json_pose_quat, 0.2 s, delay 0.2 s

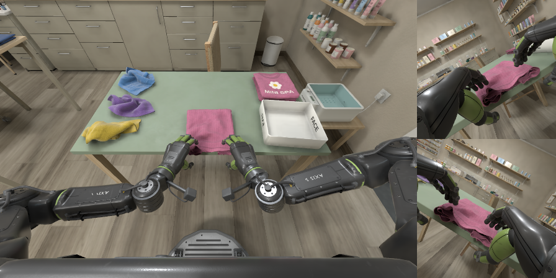R 412 -68 31, 54 30 -79, 80 12 59, 64, tips 15 7 124, 21 87 125, 4 86 125, -12 87 121, -28 89 109. L 412 57 32, 53 -32 -79, -79 15 -59, 65, tips 15 -7 124, 21 -86 125, 4 -87 125, -13 -87 122, -28 -90 109. Base. Head 0 52. Camera 96 0 521, 62 0 -79, 0 -100 0
{"right": {"position": [0.412, -0.068, 0.031], "rotation": [0.124, 0.589, 0.739, 0.302], "gripper": 0.064, "thumb": [0.015, 0.007, 0.124], "index": [0.021, 0.087, 0.125], "middle": [0.004, 0.086, 0.125], "ring": [-0.012, 0.087, 0.121], "little": [-0.028, 0.089, 0.109]}, "left": {"position": [0.412, 0.057, 0.032], "rotation": [0.118, -0.576, 0.750, -0.304], "gripper": 0.065, "thumb": [0.015, -0.007, 0.124], "index": [0.021, -0.086, 0.125], "middle": [0.004, -0.087, 0.125], "ring": [-0.013, -0.087, 0.122], "little": [-0.028, -0.090, 0.109]}, "base": [0.000, 0.000, 0.000], "head": [-0.001, 0.906]}

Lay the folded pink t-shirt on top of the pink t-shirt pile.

{"right": {"position": [0.428, -0.059, 0.025], "rotation": [0.152, 0.557, 0.737, 0.351], "gripper": 0.068, "thumb": [0.015, 0.005, 0.124], "index": [0.021, 0.089, 0.125], "middle": [0.004, 0.089, 0.125], "ring": [-0.013, 0.089, 0.121], "little": [-0.028, 0.090, 0.109]}, "left": {"position": [0.428, 0.047, 0.026], "rotation": [0.142, -0.544, 0.747, -0.354], "gripper": 0.068, "thumb": [0.015, -0.005, 0.124], "index": [0.021, -0.088, 0.125], "middle": [0.004, -0.088, 0.125], "ring": [-0.013, -0.089, 0.122], "little": [-0.027, -0.090, 0.109]}}
